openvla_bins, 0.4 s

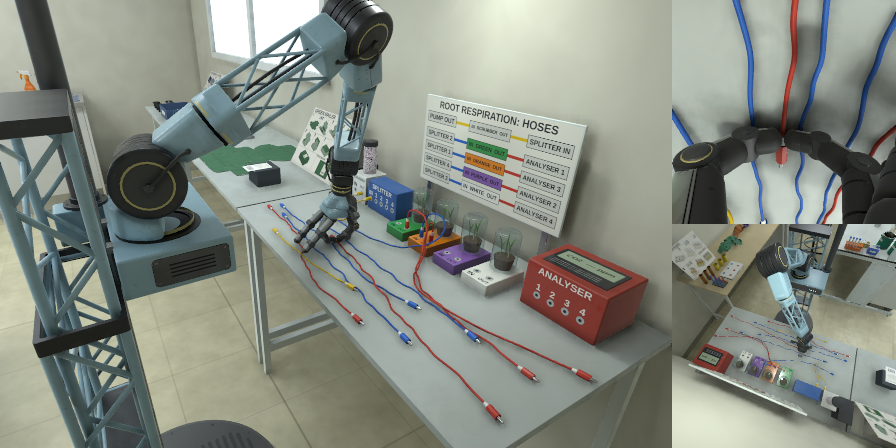R 0 56 1398, -9 87 48, -88 16 -45, 1, tips 0 -14 158, 30 124 157, 0 10 161, -30 124 157. Base. Camera 659, 0 -90 -43

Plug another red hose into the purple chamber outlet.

128 125 127 128 128 128 1 128 131 127 128 121 133 128 124 126 128 123 132 128 128 128
